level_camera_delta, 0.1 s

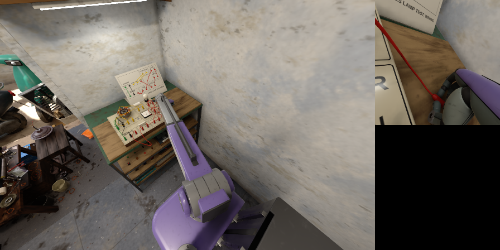R -174 812 902, 9 100 -2, 31 -1 95, 0, tips 18 36 104, 19 59 104, 6 36 86, -9 31 78, -18 32 70. Base. Head -42 50. Camera 1673, 0 76 65, 100 0 0

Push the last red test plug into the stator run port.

R500501499500500500500t502514491i503486491m500498496r501499496l502499496 B500500500
